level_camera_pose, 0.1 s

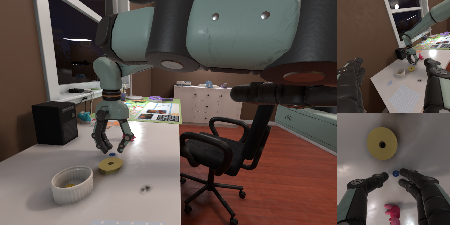R -189 274 524, 0 100 0, -99 0 17, 26, tips 0 -25 177, 15 24 178, -15 24 178. L 46 -3 141, -77 7 64, 63 28 73, 152, tips 0 92 177, 15 -91 178, -15 -91 178. Camera 309, 1 25 97, 100 -5 0
R453569381500600500401500517026t500500500i500500500m500500500 L512499285423507564563528573152t500500500i500500500m500500500

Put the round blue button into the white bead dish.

R453571381500600500401500517027
